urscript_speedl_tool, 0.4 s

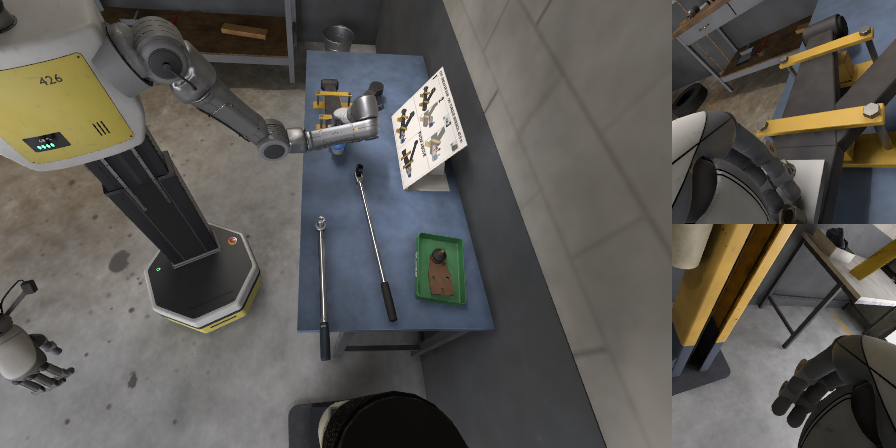R -579 831 88, 0 100 0, 60 0 -80, 43, tips 14 21 134, 25 81 135, 7 80 136, -11 81 131. L 93 931 965, 0 100 0, 64 0 -77, 23, tips 15 -31 134, 26 -71 135, 7 -70 135, -11 -43 71. Base. Camera 1025, 6 87 50, 100 -7 0

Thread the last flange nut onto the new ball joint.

speedl(in_tool([0.000, 0.001, 0.000, 0.00, 0.00, 0.00]), a=5) # right
rq_move(149) # right
set_thumb([0.000, 0.000, 0.000]) # right
set_index([0.000, 0.000, 0.000]) # right
set_middle([0.000, 0.000, 0.000]) # right
set_ring([0.000, 0.000, 0.000]) # right
speedl(in_tool([0.000, 0.001, 0.000, 0.00, 0.00, 0.23]), a=5) # left
rq_move(255) # left
set_thumb([0.002, -0.013, 0.001]) # left
set_index([0.000, 0.014, 0.000]) # left
set_middle([0.000, 0.012, 0.000]) # left
set_ring([0.000, 0.000, 0.000]) # left
set_base([0.000, 0.000, 0.000])
